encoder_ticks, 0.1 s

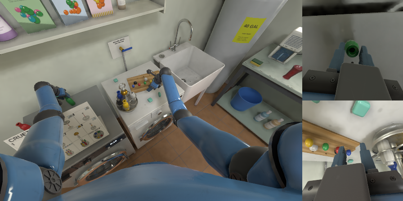R joints -7 37 62 25 -83 123, 692 -43 121, 21 45 -87, -90 43 0, 33. L joints 36 53 32 8 -63 -22, 671 610 106, 38 12 -92, 29 -96 0, 34. Torso joints 749. Base. Camera 102 -6 813, 56 -5 -83, -8 -100 0
1965,2474,2757,2333,1101,3451,33,2458,2652,2413,2142,1332,1801,34,749,0,0,2048

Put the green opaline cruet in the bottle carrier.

1965,2475,2756,2333,1101,3451,33,2458,2654,2408,2143,1334,1800,2,749,0,0,2048
